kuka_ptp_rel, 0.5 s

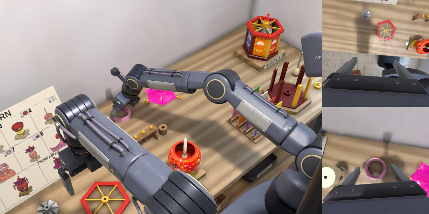R joints -12 83 5 30 -29 49 8, 759 -18 54, 41 11 -91, 26 -97 0, 92. L joints -17 1 -20 95 -20 84 -1, 377 322 341, 0 0 -100, 0 -100 0, 110. Torso joints 530. Base. Camera -161 541 1160, 54 -44 -72, -64 -77 -1

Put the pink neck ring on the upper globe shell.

R: PTP_REL {A1 0.69, A2 2.67, A3 -0.09, A4 -1.15, A5 0.11, A6 -1.95, A7 -0.25}
L: PTP_REL {A1 0.00, A2 -0.05, A3 0.01, A4 0.06, A5 -0.02, A6 -0.02, A7 0.02}
